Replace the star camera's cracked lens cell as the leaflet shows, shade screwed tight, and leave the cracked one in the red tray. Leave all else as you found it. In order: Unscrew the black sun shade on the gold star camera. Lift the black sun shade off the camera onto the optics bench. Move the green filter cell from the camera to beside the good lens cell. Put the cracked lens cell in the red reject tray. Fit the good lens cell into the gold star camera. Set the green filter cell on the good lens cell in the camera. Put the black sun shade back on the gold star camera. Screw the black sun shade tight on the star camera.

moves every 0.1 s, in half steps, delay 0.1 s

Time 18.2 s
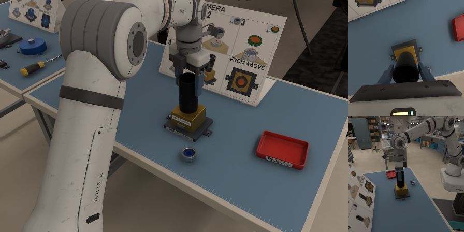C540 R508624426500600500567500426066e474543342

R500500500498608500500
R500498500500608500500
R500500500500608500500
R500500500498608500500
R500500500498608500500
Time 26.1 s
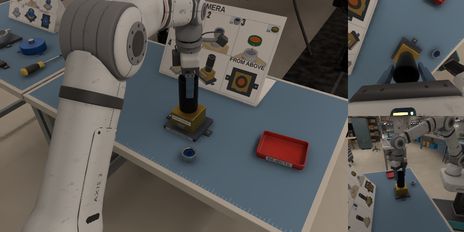C540 R508624426500600500502500400066e474543342

R500500500498608500500
R500500500500608500500
R500498500500608500500
R500498500498608502500
R500500500498608502500
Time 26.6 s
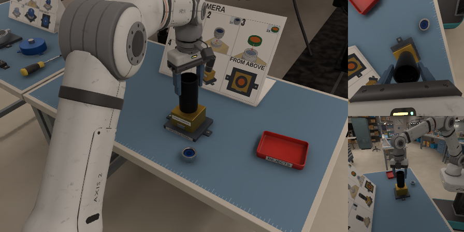C540 R509624426500600500411500455066e474543342

R500500500500610500500
R500500500500610500500
R498500500498608500500
R500500500498608500500
R500500500500608500500
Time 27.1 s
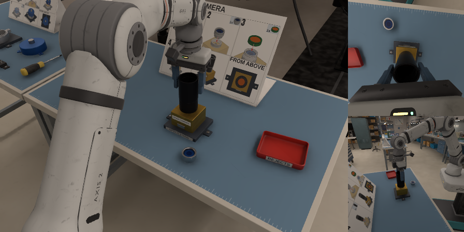C540 R508624426500600500416500554066e474544342

R500498498500608500500
R500498498500608500500
R500500500500608500500
R500500500500608502500
R500500500500610502500
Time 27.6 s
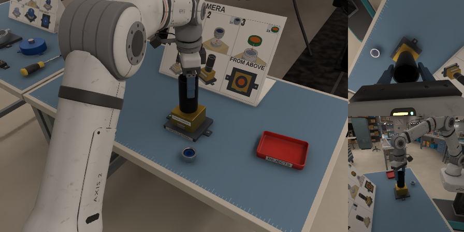C540 R509624426501600500492500600066e474543342

R500500500498610500500
R498500500498608500500
R500500500500608500500
R500498500500608500500
R500498500500608500500
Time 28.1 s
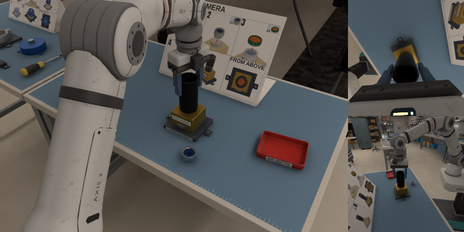C540 R508624426500600500581500559066e474543342

R500500500500600500500
R500500498500564500500
hold
hold
R500500500500500500480
